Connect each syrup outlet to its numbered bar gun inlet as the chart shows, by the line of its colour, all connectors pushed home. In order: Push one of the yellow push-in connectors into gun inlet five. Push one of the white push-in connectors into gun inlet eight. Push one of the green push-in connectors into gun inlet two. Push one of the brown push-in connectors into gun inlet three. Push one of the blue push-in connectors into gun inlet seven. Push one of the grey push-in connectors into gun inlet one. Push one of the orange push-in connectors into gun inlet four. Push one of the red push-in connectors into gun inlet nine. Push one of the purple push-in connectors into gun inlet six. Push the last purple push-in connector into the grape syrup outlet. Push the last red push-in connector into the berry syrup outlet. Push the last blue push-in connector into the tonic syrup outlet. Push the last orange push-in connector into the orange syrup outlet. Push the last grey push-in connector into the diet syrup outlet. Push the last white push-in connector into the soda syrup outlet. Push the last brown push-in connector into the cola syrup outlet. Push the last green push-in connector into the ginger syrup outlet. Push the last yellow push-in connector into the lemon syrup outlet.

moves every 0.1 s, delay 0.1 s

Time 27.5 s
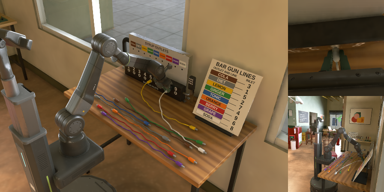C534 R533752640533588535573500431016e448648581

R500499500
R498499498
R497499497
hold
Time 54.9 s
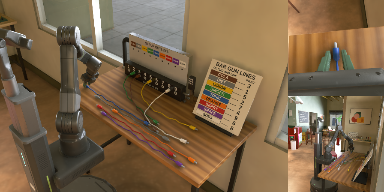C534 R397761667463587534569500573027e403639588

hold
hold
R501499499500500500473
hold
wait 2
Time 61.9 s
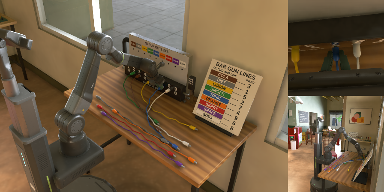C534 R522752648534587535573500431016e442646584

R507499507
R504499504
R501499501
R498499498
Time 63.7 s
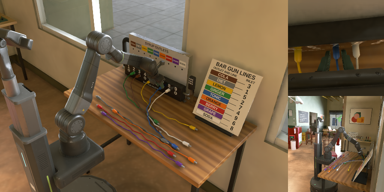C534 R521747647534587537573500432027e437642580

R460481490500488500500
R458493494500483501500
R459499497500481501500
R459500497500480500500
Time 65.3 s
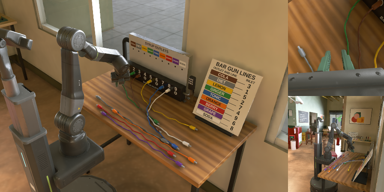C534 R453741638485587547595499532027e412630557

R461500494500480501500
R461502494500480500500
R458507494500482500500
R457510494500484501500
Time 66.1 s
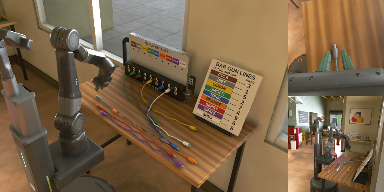C534 R423747633467587537573500568027e408629556

hold
hold
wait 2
R501500500
hold
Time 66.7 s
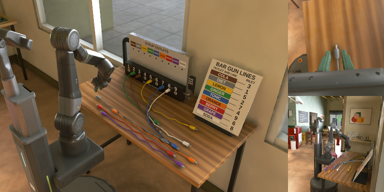C534 R423747633466587537573500568027e408629556

hold
hold
R500505499
R500512499500499500500
R499520500
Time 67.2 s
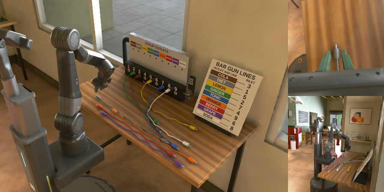C534 R423750633466587537573500568027e409630558

R499525501
R499522501
R500517500
R500513499
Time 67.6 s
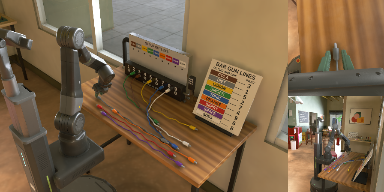C534 R422759633466587536573500569027e412632567

R500510499
R499505499
hold
hold
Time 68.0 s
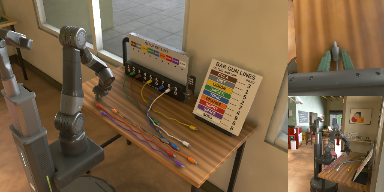C534 R422762633466587536573500569027e413633569

R500499499500500500473
hold
hold
R500500500
hold
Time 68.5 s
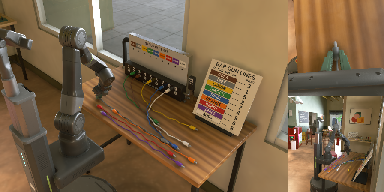C534 R422762633466587536573500569016e413633569

hold
R500491500
R501481501500501500500
R503471505500507500500
R506467512500513500500
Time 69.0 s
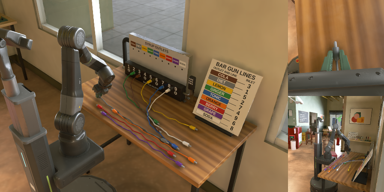C534 R423757634467587537574500567016e410631563

R509472519501516500500
R512482523501518500500
R513490525500519501500
R514495526500520500500
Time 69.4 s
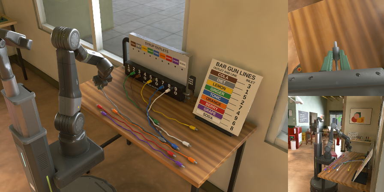C534 R427746642477587544588500547016e408630559

R514497527500520500500
R514497527501519500500
R514498526501519500500
R514498526500519500500
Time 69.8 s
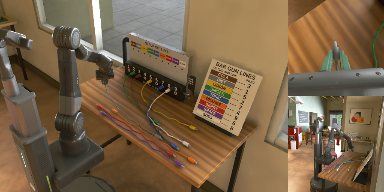C534 R433745654490586549598500519016e408631565

R514498526500519500500
R515498526501520499500
R514498525501520499500
R514498525500520500500
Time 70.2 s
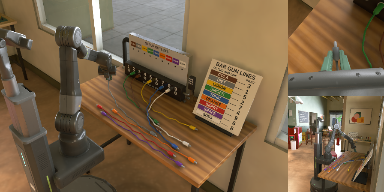C534 R439745666505587550600500490016e408634574

R514498525500519500500
R515498525501519500500
R514497524501520500500
R514498524500520500500
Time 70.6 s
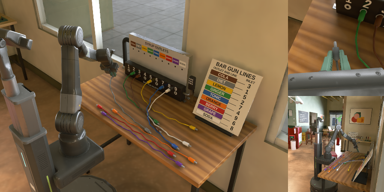C534 R445744677519587547593500463016e408637583

R515498524500519500500
R516501525501519500500
R518508529501516500500
R520516531500511500500
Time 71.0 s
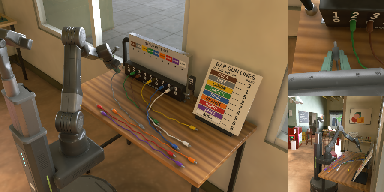C534 R451744689531587540579500438016e409644596

R517518523500506500500
R511515512
R505508504
hold
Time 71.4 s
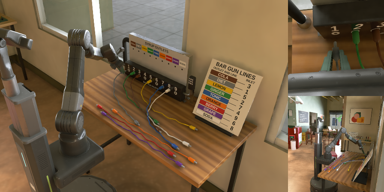C534 R457752698534587537573500432016e412650604

hold
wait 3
R499498498
hold
hold
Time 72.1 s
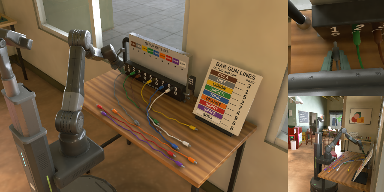C534 R457752698534587537574500432016e412650604

hold
R506499502500501499500
R510498506
R510499507
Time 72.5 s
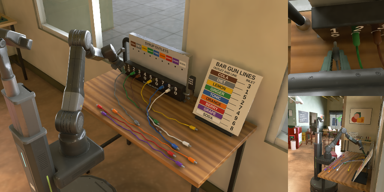C534 R459752700535586537573500432016e412651606

R508498506
R507499505
R507499505
R507499506
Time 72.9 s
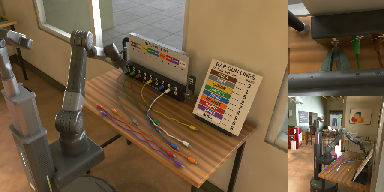C534 R462752702535586536573500432016e414653608

R508498507
R508498507
R508498507
hold
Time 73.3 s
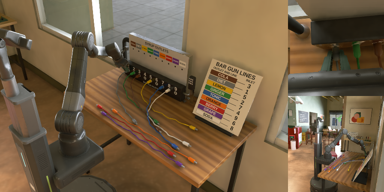C534 R464752704534587535573499432016e415655610

hold
R502498501
R499498498
R499498497
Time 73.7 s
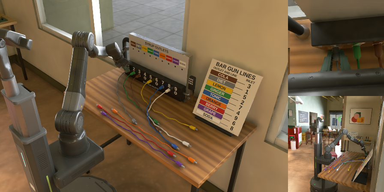C534 R464752704534587536573500432016e415655609

hold
hold
R500498498
R501498499500501500511
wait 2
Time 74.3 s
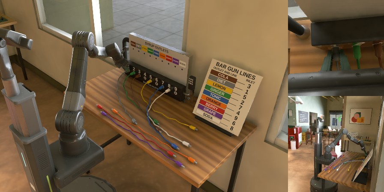C534 R464752704534587536573500431016e415655609

hold
R499498499
R497493497
R495485492
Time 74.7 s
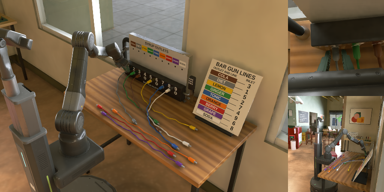C534 R464751704535586536573500431027e414654608

R492476482500498500500
R489471471500496500500
R491479461500491500500
R494491457500486500500
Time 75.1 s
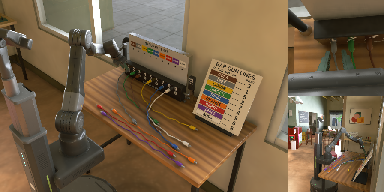C534 R460741695533586538576500435027e412644596

R496498458500483500500
R496499460500482500500
R497499461500482500500
R497500461500482500500
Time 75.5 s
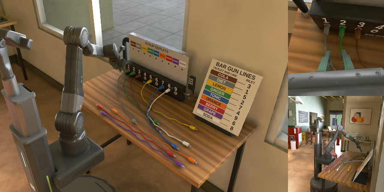C534 R459740678523586545590500456027e412637581

R496500461499481500500
R496500460499481500500
R496500460499482500500
R496500461499482500500
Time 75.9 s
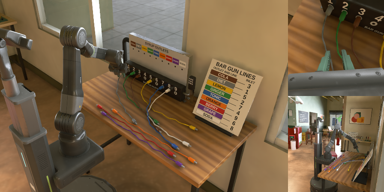C534 R457741661510586550598499482027e413632568

R496499461500481500500
R496500461500481500500
R496500461499481500500
R496500461499481500500
